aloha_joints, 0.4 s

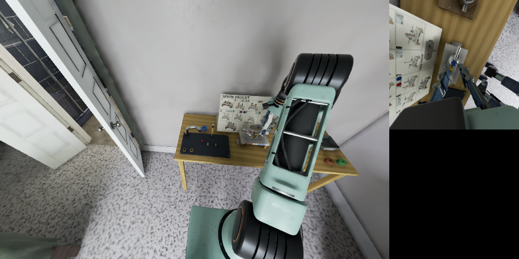R joints 17 47 -10 76 9 58 29, 579 -234 166, 0 1 -100, -84 -54 0, 30. Torso joints 300. Base. Camera -1 142 740, 66 7 -75, 10 -99 0
[0.296, 0.813, -0.178, 1.330, 0.158, 1.016, 0.500, 0.22, 0.300, 0.000, 0.000, 0.000]

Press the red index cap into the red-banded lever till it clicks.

[0.213, 0.687, -0.121, 1.523, 0.103, 0.938, 0.375, 0.25, 0.300, 0.000, 0.000, 0.000]
